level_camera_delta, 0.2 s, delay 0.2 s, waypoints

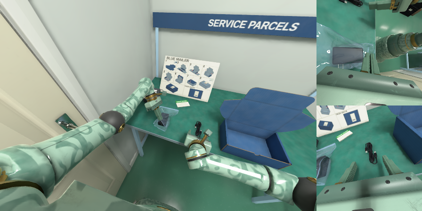R 217 527 302, 35 53 77, 91 0 -41, 76. L 11 507 404, 38 78 -50, -51 -28 -81, 2. Base. Head 16 45. Camera 588, 0 70 71, 100 0 0

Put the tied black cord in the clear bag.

R504499501500500500500 L500500500500500500498 B500500500 E495500
